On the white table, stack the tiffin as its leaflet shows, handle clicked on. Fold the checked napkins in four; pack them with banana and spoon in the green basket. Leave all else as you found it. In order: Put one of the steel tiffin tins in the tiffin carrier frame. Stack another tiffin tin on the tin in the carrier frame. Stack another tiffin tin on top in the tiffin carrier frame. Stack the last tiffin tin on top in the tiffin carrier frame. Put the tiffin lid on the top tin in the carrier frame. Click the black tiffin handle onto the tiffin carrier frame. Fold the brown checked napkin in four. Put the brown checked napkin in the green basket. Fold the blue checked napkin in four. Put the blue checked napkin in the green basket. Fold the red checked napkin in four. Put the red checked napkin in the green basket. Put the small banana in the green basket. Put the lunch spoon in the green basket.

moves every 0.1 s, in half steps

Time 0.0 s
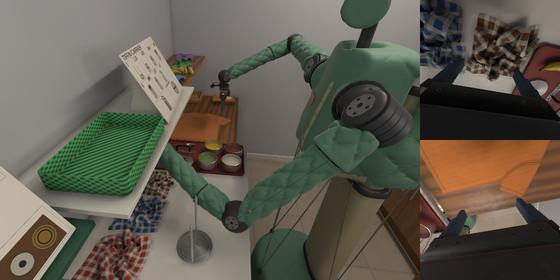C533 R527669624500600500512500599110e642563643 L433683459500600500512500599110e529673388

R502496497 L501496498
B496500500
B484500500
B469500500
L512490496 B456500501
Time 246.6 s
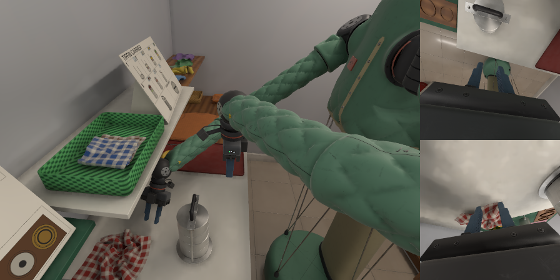C533 R442695399482585450594500466036e549616504 L516616385501600500507500600031e565535272

hold
hold
hold
hold
hold
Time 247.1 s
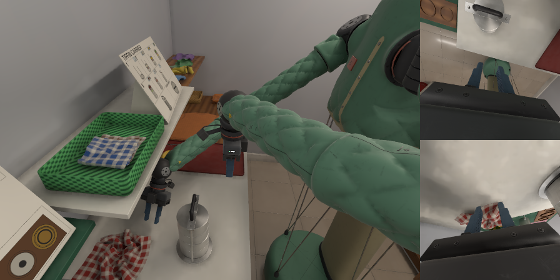C533 R442695399482585450594500466036e549616504 L516615385501600500507500600031e565535272

L502500501
hold
L503498502
hold
hold
R496500492
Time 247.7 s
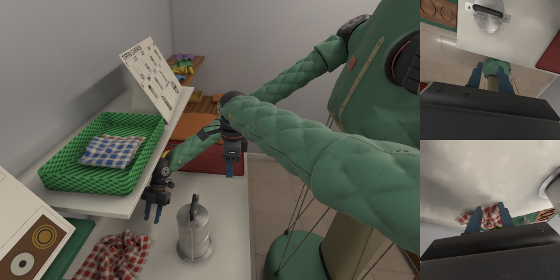C533 R442695399482585450594500466036e549616504 L516616385501600500507500600031e565535272

R488506482500500500497
R482510470
R480512466
R481512467
R483510471
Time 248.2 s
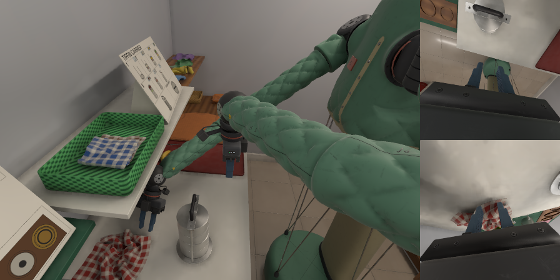C533 R437699392482585450594499466033e547612488 L516616385501600500507500600031e565535272

R489508480
R496504488
R500504493
R505502493500500500500
R510498500
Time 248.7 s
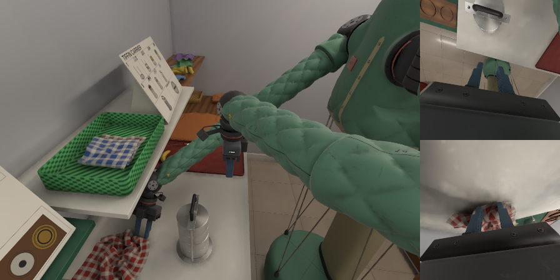C533 R434703387483585450594499466033e547607474 L516616385501600500507500600031e565535272

hold
hold
hold
hold
R505482503
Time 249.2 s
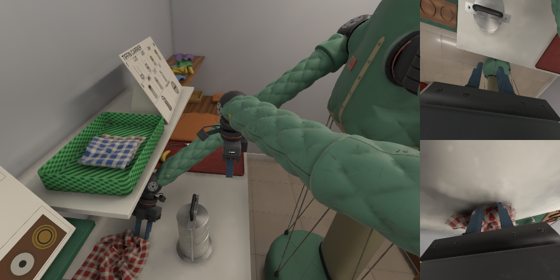C533 R435703387483585450594499466033e547607473 L516616385501600500507500600031e565535272

R504476501
R504474501
R508482503
hold
hold
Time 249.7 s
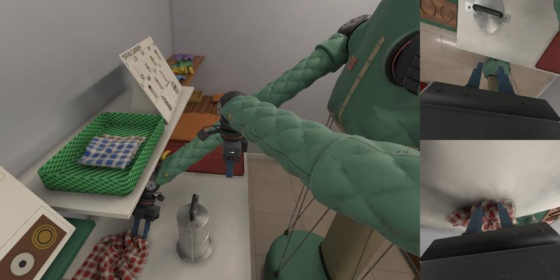C533 R433701386483585450594499466033e546605472 L516616385501600500507500600031e565535272

hold
Re499484463 L503498502
R509488504e498494472 L503504502e496514502
Re495504482 L503514502e496522502
R505488506e494512488 L502522504e496530502
